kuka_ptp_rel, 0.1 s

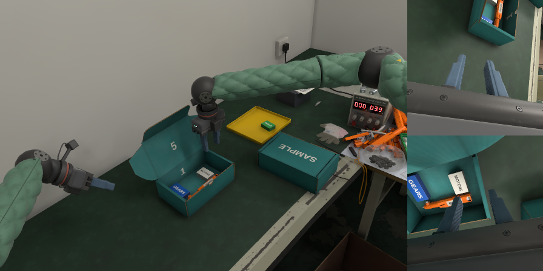R joints 87 40 -92 91 87 -86 48, 854 -199 878, 1 0 -100, 6 -100 0, 44. L joints 84 39 -91 73 132 -73 -53, 909 163 905, -19 -69 -70, -94 -8 34, 32. Torso joints 600. Base. Camera 158 338 1557, 65 -48 -59, -65 -76 -10

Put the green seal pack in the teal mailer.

R: PTP_REL {A1 -0.39, A2 2.07, A3 0.40, A4 0.32, A5 -0.13, A6 -0.12, A7 -1.33}
R: GRIP(54.1)
SET_base({forward 0.0, left 0.0, turn_left 0.05})
